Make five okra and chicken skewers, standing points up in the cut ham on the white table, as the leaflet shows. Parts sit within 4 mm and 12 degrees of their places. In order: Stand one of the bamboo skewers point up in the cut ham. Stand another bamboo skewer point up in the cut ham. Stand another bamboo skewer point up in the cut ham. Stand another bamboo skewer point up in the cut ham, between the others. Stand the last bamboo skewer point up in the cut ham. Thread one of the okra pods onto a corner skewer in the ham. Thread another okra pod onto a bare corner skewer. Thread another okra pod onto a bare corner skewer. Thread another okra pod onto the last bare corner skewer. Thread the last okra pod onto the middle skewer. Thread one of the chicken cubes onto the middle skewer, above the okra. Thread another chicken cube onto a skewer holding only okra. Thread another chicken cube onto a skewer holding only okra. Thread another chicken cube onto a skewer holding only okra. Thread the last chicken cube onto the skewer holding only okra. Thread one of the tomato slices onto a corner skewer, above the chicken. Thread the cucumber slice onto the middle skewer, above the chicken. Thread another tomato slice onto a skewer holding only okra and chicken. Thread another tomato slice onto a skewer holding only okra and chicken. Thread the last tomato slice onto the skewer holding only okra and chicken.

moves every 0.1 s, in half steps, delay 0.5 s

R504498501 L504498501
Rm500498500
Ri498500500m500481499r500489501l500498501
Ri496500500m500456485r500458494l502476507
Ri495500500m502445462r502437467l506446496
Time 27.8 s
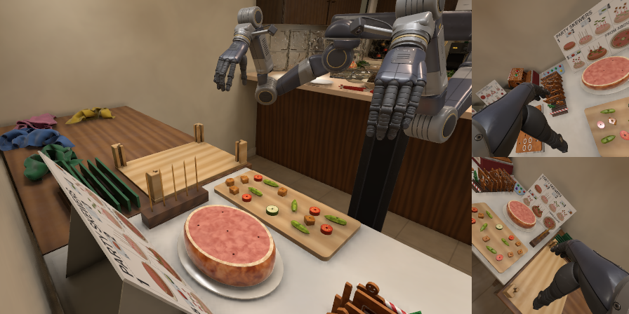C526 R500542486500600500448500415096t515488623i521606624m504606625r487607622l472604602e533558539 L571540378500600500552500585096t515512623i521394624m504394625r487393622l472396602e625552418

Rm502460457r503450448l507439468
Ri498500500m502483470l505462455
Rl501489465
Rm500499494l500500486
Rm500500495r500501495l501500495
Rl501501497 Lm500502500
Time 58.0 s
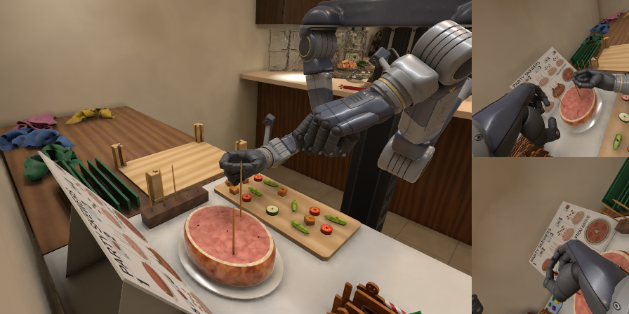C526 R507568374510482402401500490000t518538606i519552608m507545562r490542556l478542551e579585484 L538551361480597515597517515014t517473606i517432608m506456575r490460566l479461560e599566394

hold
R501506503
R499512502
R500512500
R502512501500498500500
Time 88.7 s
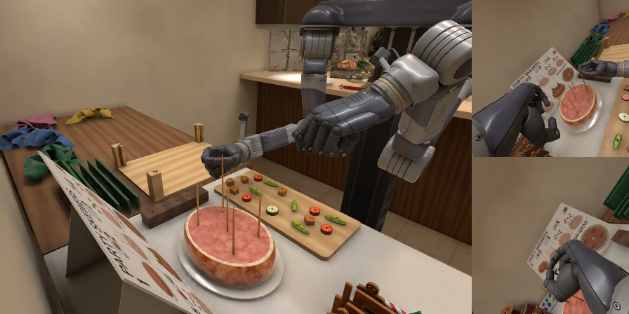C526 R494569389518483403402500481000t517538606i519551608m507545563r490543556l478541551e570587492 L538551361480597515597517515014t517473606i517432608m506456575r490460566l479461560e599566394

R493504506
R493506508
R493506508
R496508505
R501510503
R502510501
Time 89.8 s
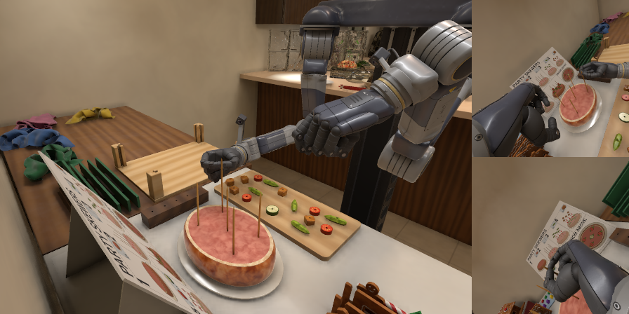C526 R493573390520482404402500480000t517538606i519551608m507545563r490543556l478541551e570587491 L538551361480597515597517515014t517473606i517432608m506456575r490460566l479461560e599566394

R502500501
R502510501
R502520501
R502526501
R502526501
R502514501
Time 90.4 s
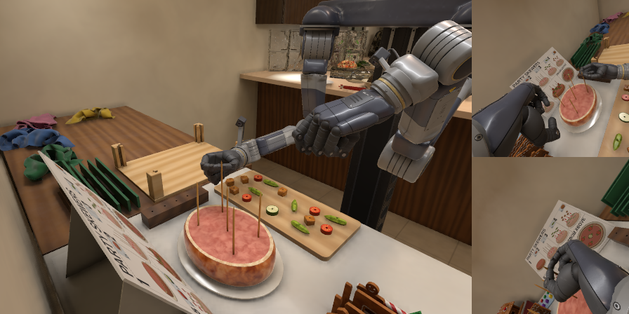C526 R493574390520482404402500480000t517538606i519551608m507545563r490543556l478541551e570587491 L538551361480597515597517515014t517473606i517432608m506456575r490460566l479461560e599566394

R501504503
hold
hold
Rt500503498i501496497
Rt500501499i500499499
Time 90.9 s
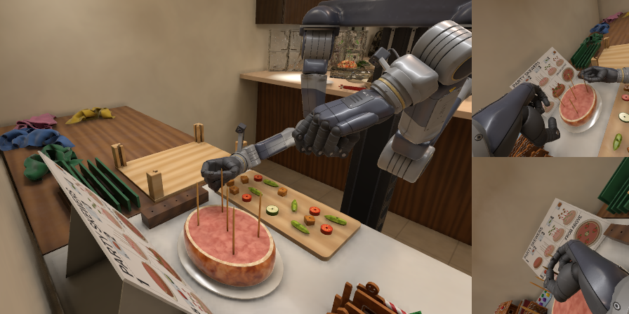C526 R493580390520482404402501480000t517538606i519551608m507545563r490543556l478541551e570586490 L538551361480597515597517515014t517473606i517432608m506456575r490460566l479461560e599566394

Rt500499500i500501500
Rt500498500i500502500
Rt500496500i500504500
Rt500493502i499509500m500500502r500499502l500499502
Rt500497500m500499506r500498504l500499503
Rt500499500r500497505
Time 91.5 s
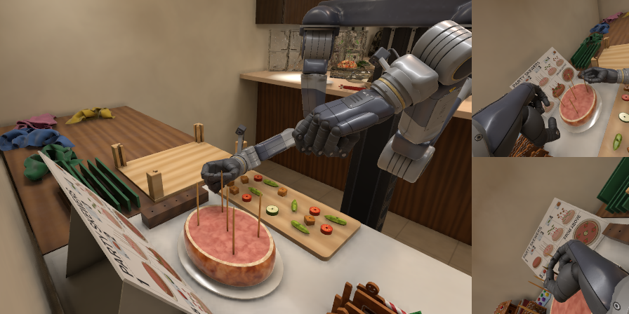C526 R493580390520482404402500480000t517538606i519552608m507545563r490543556l478541551e570586491 L538551361480597515597517515014t517473606i517432608m506456575r490460566l479461560e599566394

Rm500500506r500499506l501499505
Rm500500505r500499504
Rm499500505r500500504l501499504
Rl500500502
Rr500500502l500500502
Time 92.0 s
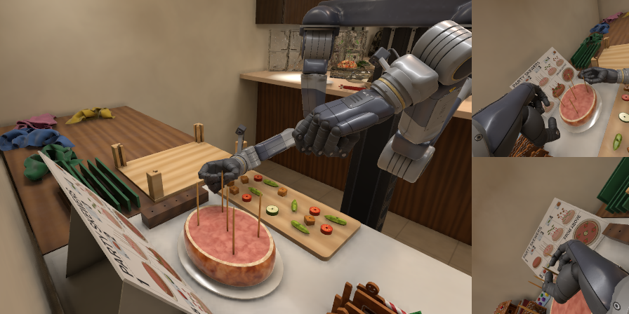C526 R493580390520482404402500480005t517532607i518560608m507544567r490542559l478540553e570586491 L538551361480597515597517515014t517473606i517432608m506456575r490460566l479461560e599566394

R502496505502500501500 L502500505
R498490523505496504500 L503504525503502499500
R493482542510492508500 L508510548503502497500
R488478560524484516500 L510526570504502495500
R488478572538476525500 L511542583504502495500
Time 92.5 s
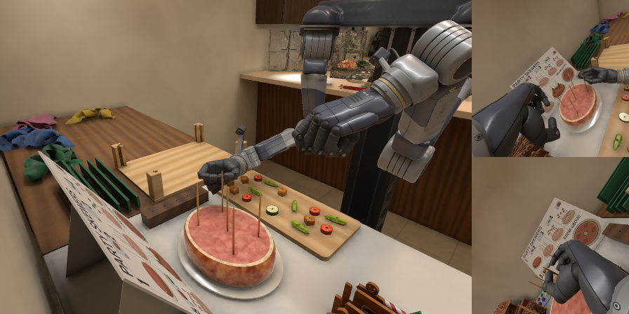C526 R493580390520482404402500480005t517533606i518561608m506544574r490540565l479539559e570586491 L538551361480597515597517515014t517473606i517432608m506456575r490460566l479461560e599566394

R486482578542474531500e471498481 L511556585506500496500
R486484576540474535500 L510564581507500494500
R488484577540474536500 L510572574507502494500
R490484577538476540500 L510578570507502494500
R492486578533478542500 L509580567507502494500
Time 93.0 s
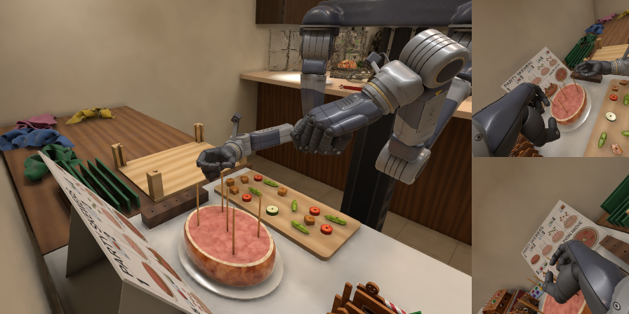C526 R491577400530498405405495470005t517533606i518561608m506544574r490540566l479539560e570587493 L539556373483597517598515514014t517473606i517432608m506456575r490460566l479461560e601570399

R494488577531478544500 L508582563507502494500
R495488575528480545500 L510586559507502494500
R495490575525480546500 L509588557506500496500
R497494576523482547500 L507588550506500496500
R497496576518484548500 L508582541506500496500
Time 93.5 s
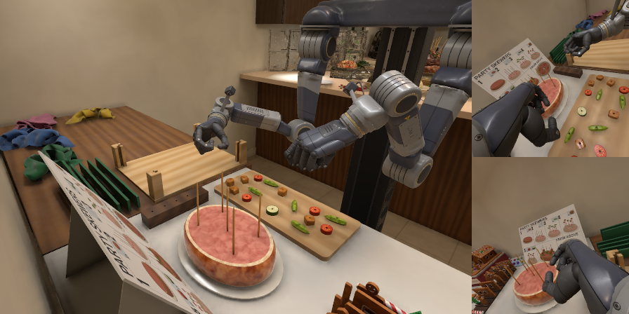C526 R487575425541549423420479444005t517533606i518562608m506544574r490540566l479539560e558585486 L542578396489597524599508514014t517473606i517432608m506456575r490460566l479461560e620583416

R498500574515486546500 L505564532505500498500
R498502568511488545500 L505544521503500499500
R499504553508492535500 L503522510
R501504537506496524500
R502504518502498511500 L503500499500500500500
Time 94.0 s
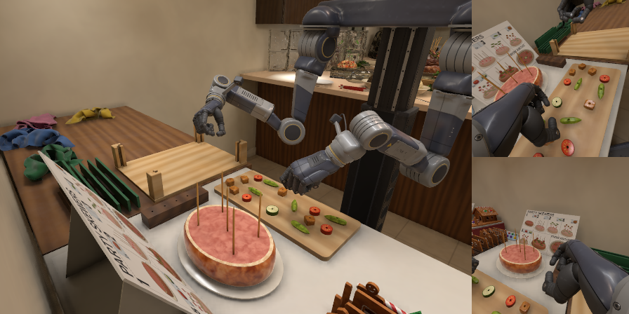C526 R485574447523580444443464426005t517533606i518562608m506544574r490540566l479539560e550583487 L544602411495595529599501514014t517473606i517432608m506456575r490460566l479461560e637587424

hold
R502498501
L502498501
L501500503
L499512508
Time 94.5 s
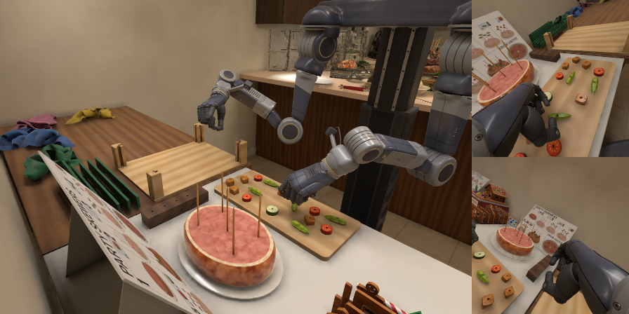C526 R484576460502587451460456420005t517533606i518562608m506544574r490540566l479539560e551584490 L544608414496595530599500513014t517473606i517432608m506456575r490460566l479461560e641587425

L500526513
L500532511
L500530506
L501528503
L502522501
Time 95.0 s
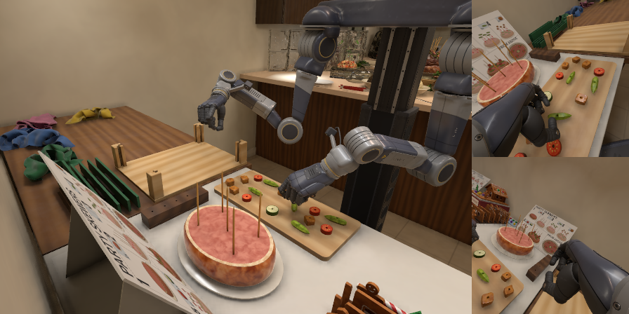C526 R484576461503587451460456420005t517533606i518562608m506544574r490540566l479539560e551584490 L544610414496595530599500514014t517473606i517432608m506456575r490460566l479461560e641587425

L504512501
L502504501
L502500501
hold
hold
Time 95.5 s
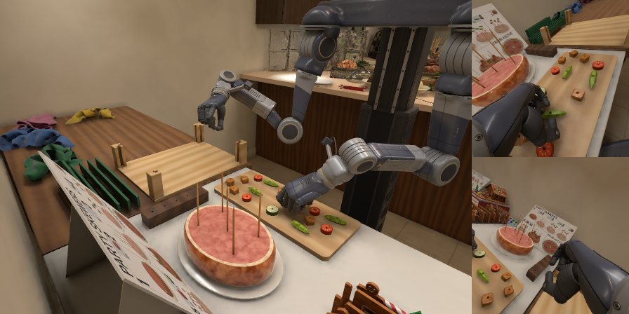C526 R484576460503587451460456420005t517533606i518561608m506544574r490540566l479539560e551584490 L544617416496595531599500513014t517473606i517432608m506456575r490460566l479461560e643587426

hold
hold
L503500499
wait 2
L503498499
hold
Lt500495500i500505500
hold
Li501505500
Li501505500
Li501505500
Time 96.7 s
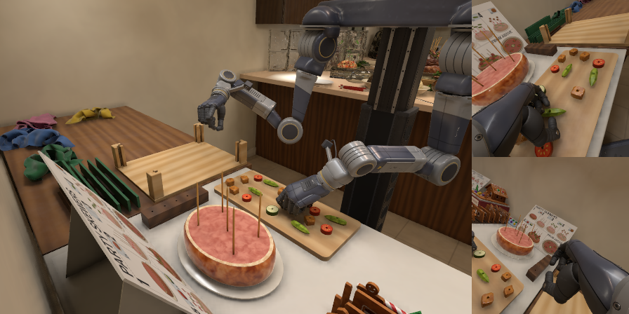C526 R484576460503587451460456420005t517533606i518561608m506544574r490540566l479539560e551584490 L544618416496595531599500514014t517473606i517432608m506456575r490460566l479461560e644587426

Lt500501500i500503500
Li500501499m500500499l500500499
Lm500500497r500500498l500500497
Lt500498499i500502499r500500497
Lm500500497r500500497l501500497
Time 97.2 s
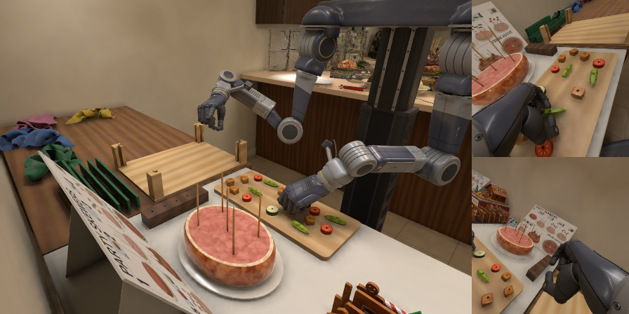C526 R484576460503587451460456420005t517533606i518561608m506544574r490540566l479539560e551584490 L544618416496595530599500514006t517469606i518440608m506456575r490460566l479461560e644587426

Lt501498500m500500497r500499498l501499498
Li500502499m500500497r500499498
Li500503499
L502488501t500498499l500500499
L502468501500498500500
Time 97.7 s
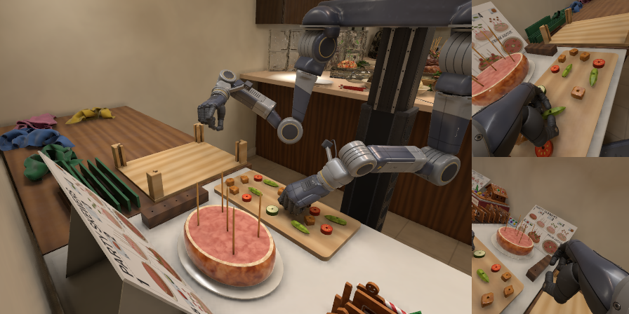C526 R484576460503587451460456420005t517533606i518562608m506544574r490540566l479539560e551584490 L544618416496595530599500514005t517469606i518441607m506456572r490460563l478461557e644587426

L500444494500492500500
L495424485500484500500
L489414472500478500500
L486414458500474500500
L481418448500474500500
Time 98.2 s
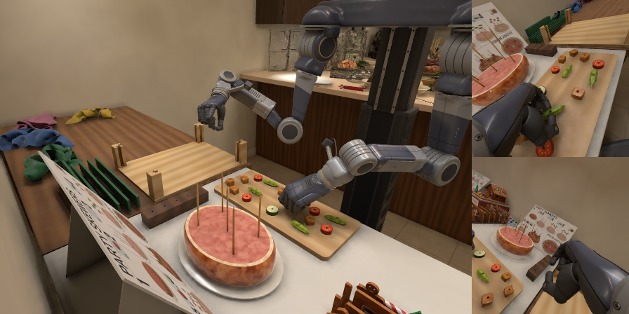C526 R484576460503587451460456420005t517533606i518561608m506544574r490540566l479539560e551584490 L544616416496595530599500514004t518468606i518441608m506456569r490459561l479460555e644587426

L477424442500476500500t499499499i501504498m500500499r499500499
L473432434500476500500
L473438430500474500500r500499499
L472442427500474500500m500500499r500499499l500500499
L469446424500476500500t499498499e428470475
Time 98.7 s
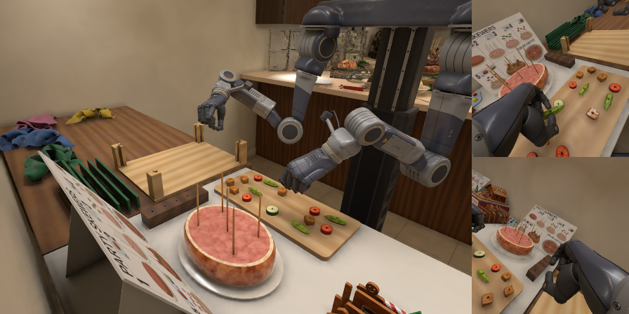C526 R484576461503587451460456420005t517533606i518562608m506544574r490540566l479539560e551584490 L540593406489595529594500535004t518467606i518441608m506456569r490459561l479460555e631587422

L469454424500476500500
L470466427500476500500
L473478434499480502500
L482490452497486501500
L492498471498492499500
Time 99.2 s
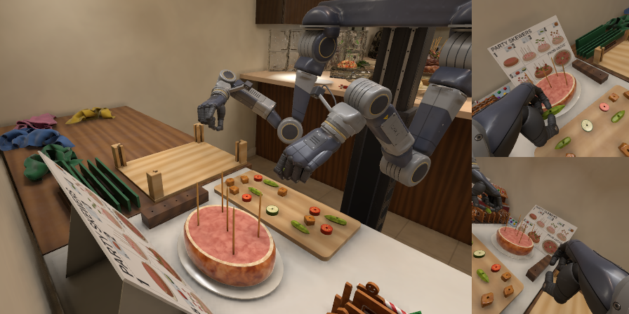C526 R484576460503587451460456420005t517533606i518562608m506544574r490540566l479539560e551584490 L531576386483595526583500556004t518467606i519441608m506456567r490458560l478460554e611580415

L498498489
L501498498499498502500
hold
hold
L487500500500502500500
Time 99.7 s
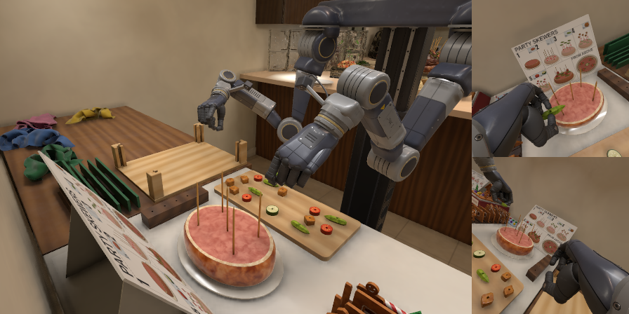C526 R484576460503587451460456420005t517533606i518562608m506544574r490540566l479539560e551584490 L524571371479595523573500568003t517467607i519441608m506456567r490458559l478460554e603574410

L472500496
L467502496500504500500
L470504495
L478508496
L487516500
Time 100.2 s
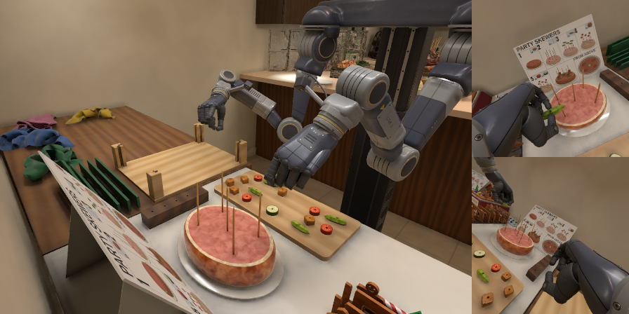C526 R484576461503587451460456420005t517533606i518562608m506544574r490540566l479539560e551584490 L522571370479595523573500569003t517467607i519441608m506456567r490458559l478460554e601573409

L496520500
L500524500
L503530499
L504536500
L504544500
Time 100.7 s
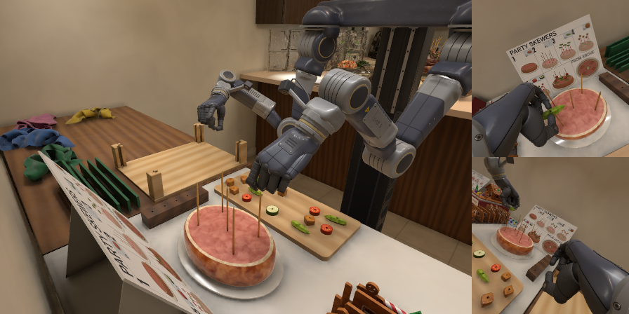C526 R483576460503587451460456420005t517533606i518562608m506544574r490540566l479539560e551584490 L515573369479595523574499567003t517467607i519441608m506456567r490458559l478460554e598571408

L502554501
L502564501
L504570501
L504564500
L503554499
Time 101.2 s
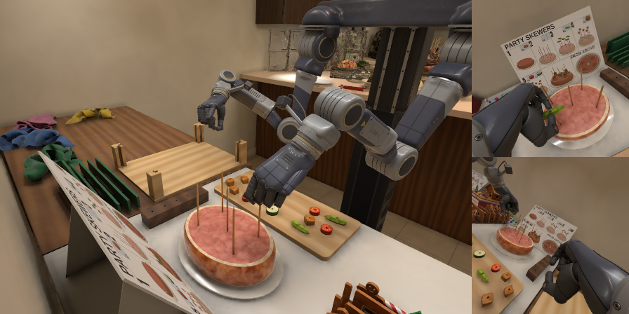C526 R484576461503587451460456420005t517533606i518562608m506544574r490540566l479539560e551584490 L514582369479595523574500568003t517467607i519441608m506456567r490458559l478460554e601573409

L503542499
L502530501
L502514501
hold
hold
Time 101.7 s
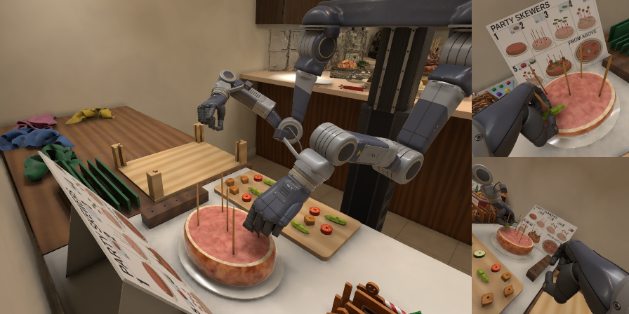C526 R484576460503587451460456420005t517533606i518562608m506544574r490540566l479539560e551584490 L514601369479595523574500567003t517467607i519441608m506456567r490458559l478460554e608578412

Lt499499499i500503498
Lt500499500i500501500
Lt500501500i500499500
Lt500503501i500498500
Lt500504500i500496500
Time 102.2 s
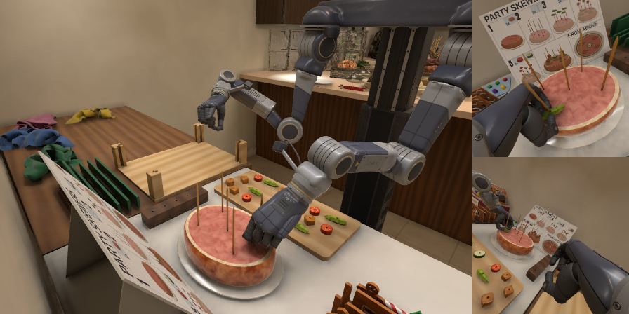C526 R484576461503587451460456420005t517533606i518561608m506544574r490540566l479539560e551584490 L514605369479595523574500568003t517467607i519441608m506456567r490458559l478460554e609579413

Lt500506501i499494500m500500501r500500501l500500501
Lt500503500i499494500m500500504r500500502l500501502
Lm500500505r500500503l501502503
Lt500500499m500500505r500500503l501501503
hold
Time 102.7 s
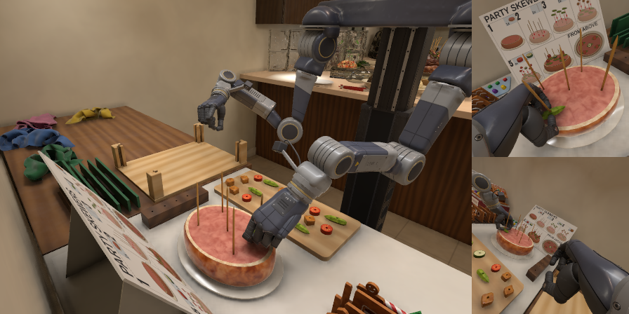C526 R484576461503587451460456420005t517533606i518562608m506544574r490540566l479539560e551584490 L514605369479595523574500568007t517470607i518439608m506456567r490458559l478460554e609579413

Lm500500502r500500502l500500502
hold
Lr500500502
L504496500r500501501l500499501
L512482490r500501501
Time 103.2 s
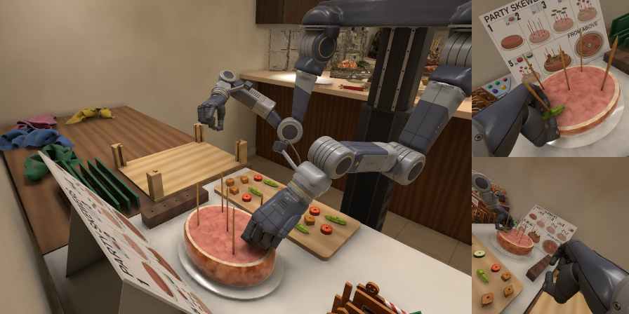C526 R484576460503587451460456420005t517533606i518562608m506544574r490540566l479539560e551584490 L514605369479595523574500568013t517473607i517433608m506457572r490459563l479461557e609579413

L524466481r500501501
L544456487500498500500
L563458498500494500500
L580476520500492500500
L589496542500490500500
L589508553500490500500
L588514555501490498500
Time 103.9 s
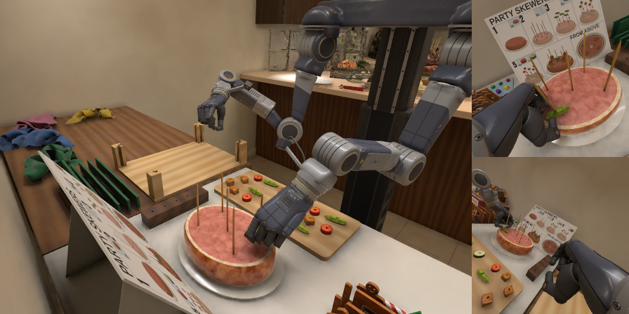C526 R484576461503587451460456420005t517533606i518562608m506544574r490540566l479539560e551584490 L517601367479595523574500568013t517473606i517433608m506457574r490460566l478461560e610579412

L588518557501490498500
L586520556500488500500
L586524556502488501500
L585526553503490499500
L580528549501490498500
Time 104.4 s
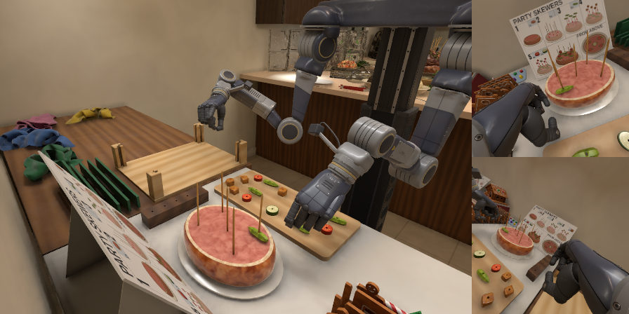C526 R484576461503587451460456420005t517533606i518562608m506544574r490540566l479539560e551584490 L538596374477595521568501573013t517473606i517433608m506457574r490460566l478461560e626585419

L573530545500492500500
L556526532500494500500
L539518521500494500500
L519510512
hold
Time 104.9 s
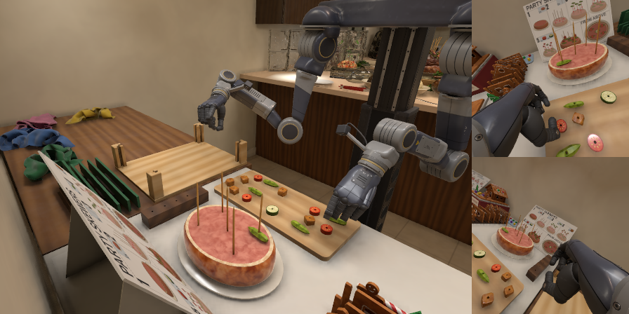C526 R484576461503587451460456420005t517533606i518561608m506544574r490540566l479539560e551584490 L564603390475595518559500581013t517473606i517433608m506457574r490460566l478461560e662584432

hold
hold
L495514507
L489526511500498500500
L490532509500496500500
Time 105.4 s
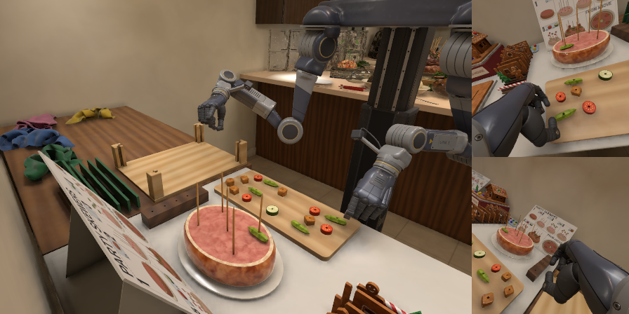C526 R484576460503587451460456420005t517533606i518562608m506544574r490540566l479539560e551584490 L575608396473595516554501584013t517473606i517433608m506457574r490460566l478461560e675579436

L494532504
L497528501e503500493
L502524501
L504514501
hold
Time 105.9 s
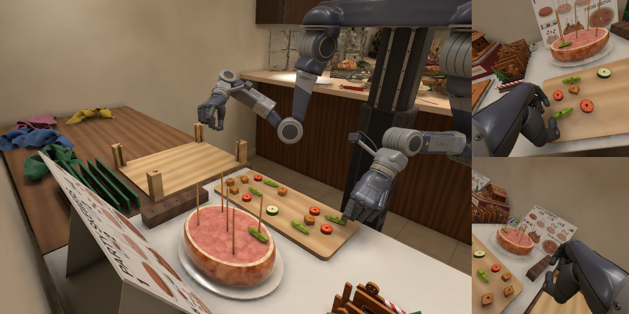C526 R484576460503587451460456420005t517533606i518562608m506544574r490540566l479539560e551584490 L573611397474595516554500584013t517473606i517433608m506457574r490460566l478461560e674579436

hold
Lt500496500i500504500
Lt500495500i500505500
Li501505500
Li501505500
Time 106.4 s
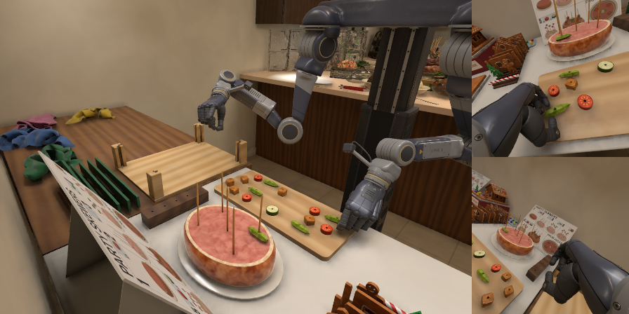C526 R484576460503587451460456420005t517533606i518561608m506544574r490540566l479539560e551584490 L572618398474595516553500585013t517473606i517433608m506457574r490460566l478461560e675579435

Lt500499500i501505500
Lt500498500i500505500
Lt500501499i500501499
Lt500499499i500502498m500500498r500500498l501500498
Lm500500497r500500497
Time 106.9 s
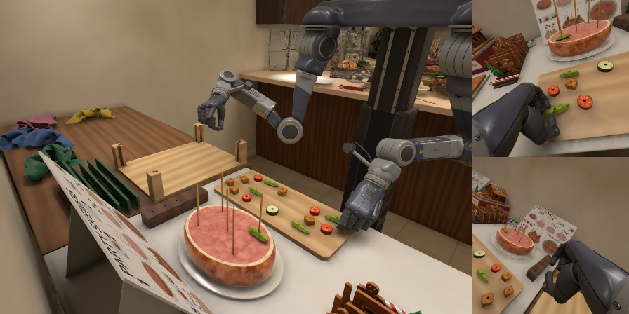C526 R484576460503587451460456420005t517533606i518562608m506544574r490540566l479539560e551584490 L572618398474595516553500585006t517469606i518438608m506457574r490460566l478461560e675579435

Lt501497499i501503499m500500497r500500497l501500497
Lm500500497r500500497
Lm500500497l500500498
Lt500499499i500503499r500499498l500499498
L500496500
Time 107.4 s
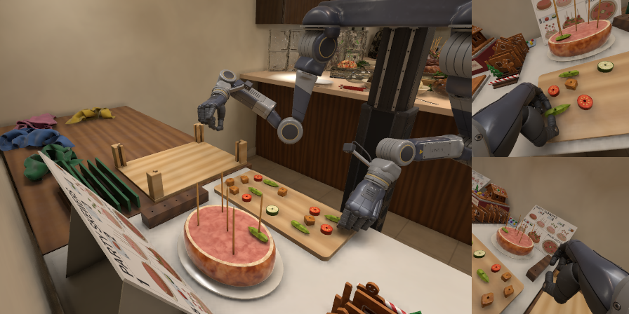C526 R484576460503587451460456420005t517533606i518562608m506544574r490540566l479539560e551584490 L572618398474595516553500585004t517468606i518441607m506456572r490460564l479461558e675579435

L500474500t499499499
L496450499500502500500
L485426490500506500500
L472412479500508500500
L457412467500508500500
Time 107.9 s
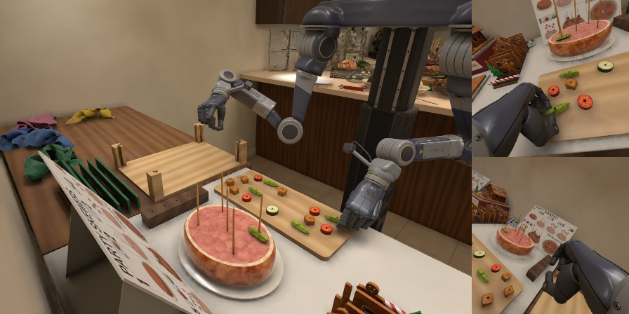C526 R484576460503587451460456420005t517533606i518562608m506544574r490540566l479539560e551584490 L572618398474595516553500585003t518467606i518441608m507456568r490459561l479460555e675579435

L443418459500508500500
L436426454501508498500
L432434449501508498500
L427440445500510500500
L425446444499510502500
